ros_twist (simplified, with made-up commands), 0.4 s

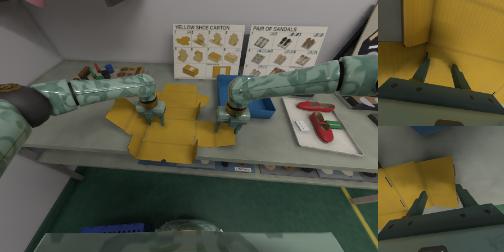R 490 -162 42, 0 1 -100, -8 -100 -1, 71. L 555 157 15, 0 0 -100, -8 -100 0, 53. Base. Head 0 52. Camera 160 -1 495, 62 0 -79, 0 -100 0

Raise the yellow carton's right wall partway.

right_twist: {linear: {x: 0.004, y: 0.049, z: 0.058}, angular: {x: -0.17, y: 0.03, z: 0.00}}
right_gripper: {position: 0.070}
left_twist: {linear: {x: 0.000, y: 0.000, z: 0.000}, angular: {x: 0.00, y: 0.00, z: 0.00}}
left_gripper: {position: 0.053}
cmd_vel: {linear: {x: 0.000, y: 0.000}, angular: {z: 0.000}}
head: {pan: 0.00, tilt: 0.00}
